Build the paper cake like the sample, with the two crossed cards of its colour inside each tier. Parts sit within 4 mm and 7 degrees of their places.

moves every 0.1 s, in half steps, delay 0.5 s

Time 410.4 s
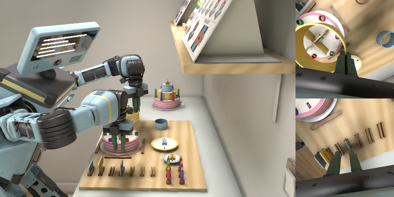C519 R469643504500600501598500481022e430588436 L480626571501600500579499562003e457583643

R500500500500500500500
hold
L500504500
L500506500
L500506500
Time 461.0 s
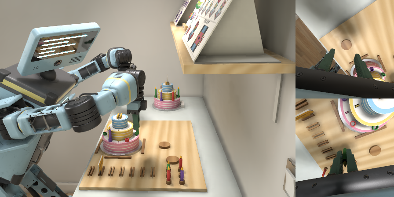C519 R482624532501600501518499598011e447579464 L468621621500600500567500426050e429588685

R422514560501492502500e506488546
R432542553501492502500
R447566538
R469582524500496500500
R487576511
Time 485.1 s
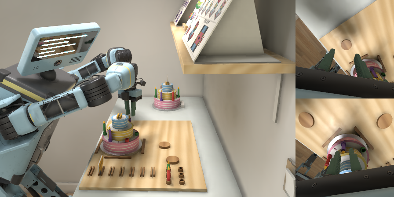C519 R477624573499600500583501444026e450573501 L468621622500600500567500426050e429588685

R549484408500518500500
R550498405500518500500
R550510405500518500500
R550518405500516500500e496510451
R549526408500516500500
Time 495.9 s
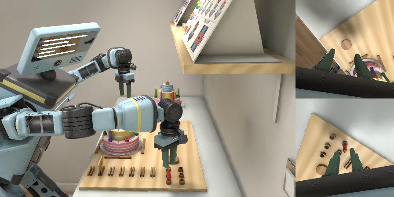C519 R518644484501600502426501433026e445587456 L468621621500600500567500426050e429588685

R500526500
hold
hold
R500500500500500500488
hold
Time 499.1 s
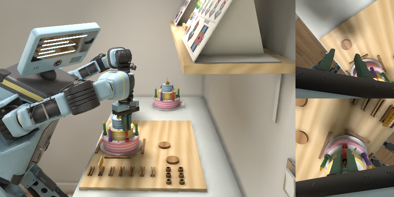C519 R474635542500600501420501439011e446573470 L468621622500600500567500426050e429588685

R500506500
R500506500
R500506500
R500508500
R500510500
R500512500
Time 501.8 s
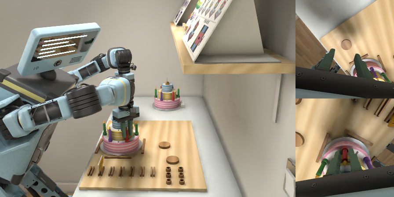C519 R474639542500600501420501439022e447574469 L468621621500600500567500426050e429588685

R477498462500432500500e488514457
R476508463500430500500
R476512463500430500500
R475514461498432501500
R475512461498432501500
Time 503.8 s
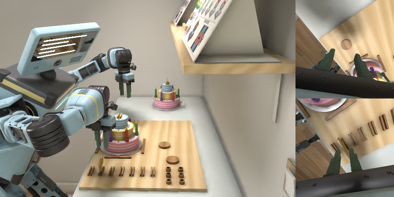C519 R451638505501600501597500477022e426589432 L468621621500600500567500426050e429588685

hold
hold
R500510500500500500497
R502522499
R500532500501500502497
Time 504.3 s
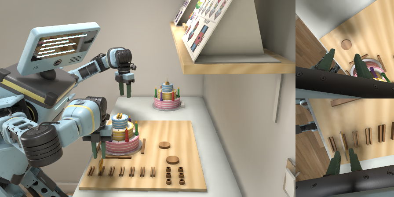C519 R450645503501600501600500494022e424593429 L468621621500600500567500426050e429588685

R500532500
R500528500500500500497
R500518500
R500510500500500500497
R500502500
hold
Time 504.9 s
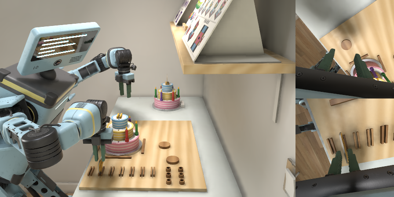C519 R450650503500600501600500494016e425596429 L468621621500600500567500426050e429588685

R500498500500500500497
R500500500
R500500500500500500497
hold
R500498500
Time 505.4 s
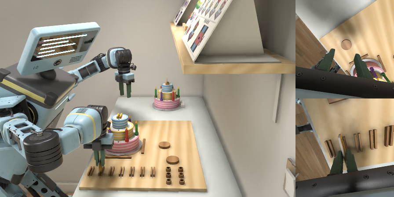C519 R450654503500600501600500494010e425597429 L468621621500600500567500426050e429588685

R500486500
R501468502
R502444508500500500506e503468505 Le500502500
R506428517e511460515
R510420535e525456530
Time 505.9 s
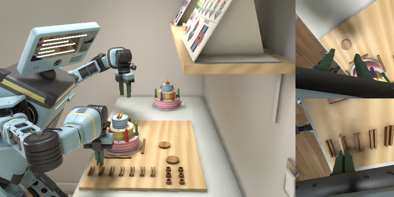C519 R450654503500600501600500494003e425597429 L468621621500600500567500426050e429588685

R514422553e539452548
R519432567e545452562
R522436574
R522444578
R522450583
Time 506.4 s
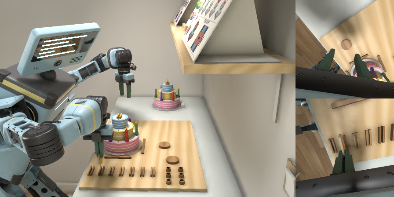C519 R450640505500600501600500494003e427589433 L468621621500600500567499426050e429587685

R523452584
R524452586
R525454584e523464584
R525456584
R522464583
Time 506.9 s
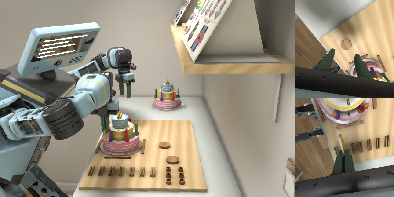C519 R456622524499600501600501494003e440577452 L468621621500600500567500426050e429588685

R520478575
R516498552
R509514527
R503516510
hold
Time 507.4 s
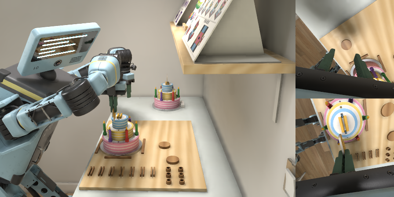C519 R462610547499600501600501495003e446569475 L468621621500600500567500426050e429588685

hold
hold
R502502499499500498500
R500504500
R500506500
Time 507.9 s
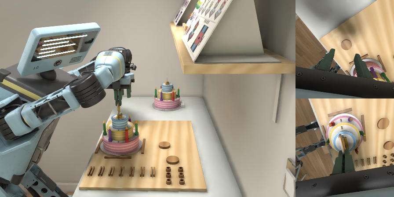C519 R465610557499600501600501495003e448570483 L468621621500600500567500426050e429588685

R500508500
R500510500
R500510500
R499510498
R499512498
R500512500
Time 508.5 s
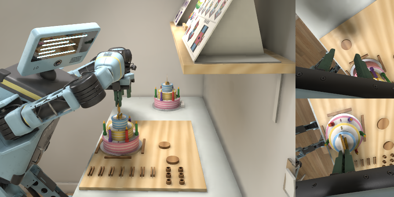C519 R465611557500600501600500495003e448570483 L468621621500600500567500426050e429588685

R501510502
R500508500
hold
hold
R500500500500500500500
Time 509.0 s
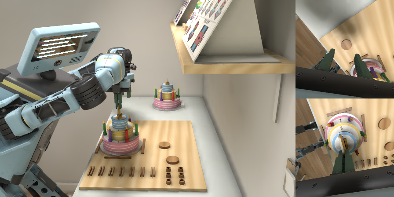C519 R465614557500600501600500495003e449572482 L468621621500600500567500426050e429588685

hold
hold
hold
hold
R500500500500500500513
hold
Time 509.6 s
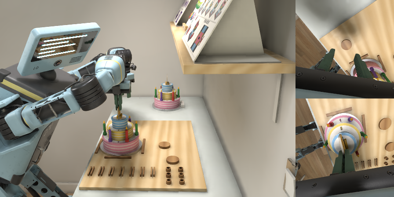C519 R465615557500600501600500495003e449572482 L468621621500600500567500426050e429588685

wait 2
R500492500
R500476500
R499456494
R499438480
R497446453500500500534
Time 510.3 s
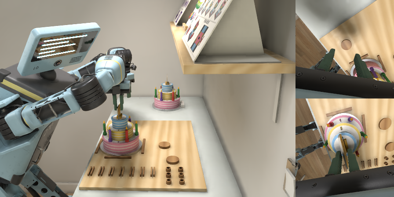C519 R465615557500600501600500495016e449572482 L468621621500600500567500426050e429588685

R497478419
R496506400
R496518395
R497520397e469520408
R495520398
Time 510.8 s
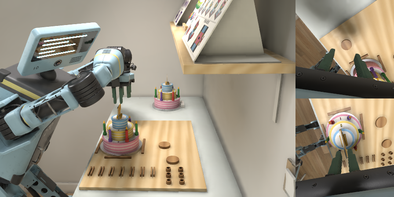C519 R464604552501600501600499495019e446567479 L468621622500600500567499426050e429588685

R495522398
R495526398
R496530404
R497540415
R498544436e463530451
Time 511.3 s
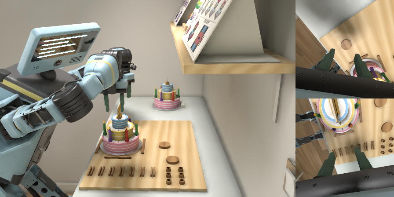C519 R463607525501600501600499495050e439573453 L468621622500600500567499426050e429588685

R498542463e477522471
R500528487e489510487
Re498506496
hold
R500500500
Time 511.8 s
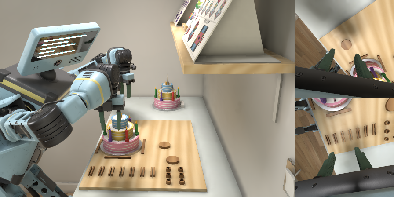C519 R462617501501600501600499495050e427583434 L468621621500600500567500426050e429588685

hold
hold
hold
hold
hold
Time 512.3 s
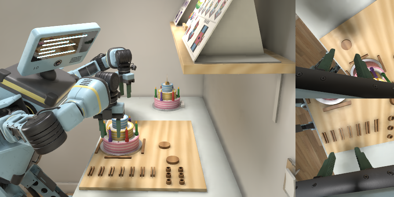C519 R462621499501600501600499495050e426585433 L468621621500600500567500426050e429588685

hold
hold
hold
hold
hold
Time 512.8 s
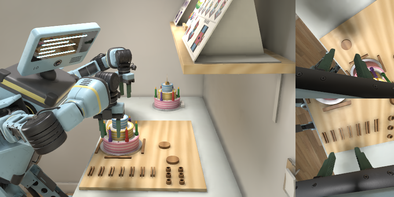C519 R462621499501600501600499494050e426585433 L468621621500600500567500426050e429588685

hold
hold
hold
hold
hold
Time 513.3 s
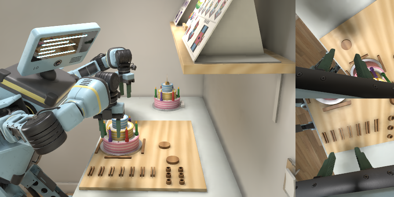C519 R462621499501600501600499494050e426585433 L468621621500600500567500426050e429588685

done
